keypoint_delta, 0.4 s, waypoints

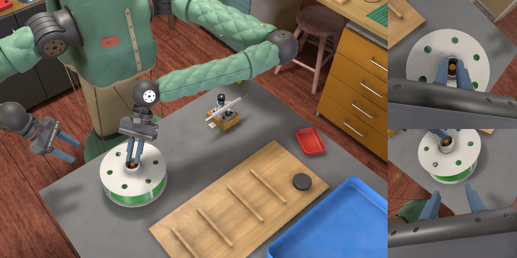R -382 1027 763, 69 72 -5, -7 0 -100, 51. L -195 1046 748, -22 77 -60, -95 -2 31, 16. Camera 1168, 0 77 64, 100 0 0

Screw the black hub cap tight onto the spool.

R500500500 L644472477527522521530527540
